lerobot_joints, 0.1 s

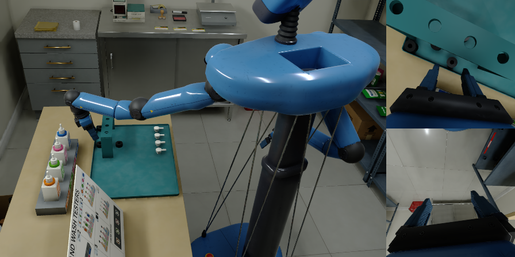R joints -4 -60 143 -3 -52 6, 211 -215 18, 52 0 -85, 0 100 0, 94. L joints 48 55 37 14 -106 40, 510 613 84, 0 -33 -94, -100 7 -3, 54. Torso joints 683. Base. Camera -945 868 1160, 72 -39 -58, -43 -90 7
{"right_j1.pos": -4.4, "right_j2.pos": -60.1, "right_j3.pos": 143.1, "right_j4.pos": -3.1, "right_j5.pos": -51.7, "right_j6.pos": 5.7, "right_grip.pos": 100, "left_j1.pos": 47.7, "left_j2.pos": 55.0, "left_j3.pos": 37.2, "left_j4.pos": 13.6, "left_j5.pos": -106.1, "left_j6.pos": 40.5, "left_grip.pos": 57, "t1.pos": 682.8, "forward.pos": 0.0, "left.pos": 0.0, "turn_left.pos": 0.0}

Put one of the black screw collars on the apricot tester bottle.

{"right_j1.pos": -4.7, "right_j2.pos": -60.1, "right_j3.pos": 143.1, "right_j4.pos": -3.3, "right_j5.pos": -51.7, "right_j6.pos": 6.0, "right_grip.pos": 100, "left_j1.pos": 47.3, "left_j2.pos": 54.7, "left_j3.pos": 35.2, "left_j4.pos": 13.4, "left_j5.pos": -105.0, "left_j6.pos": 41.4, "left_grip.pos": 57, "t1.pos": 682.9, "forward.pos": 0.0, "left.pos": 0.0, "turn_left.pos": 0.0}
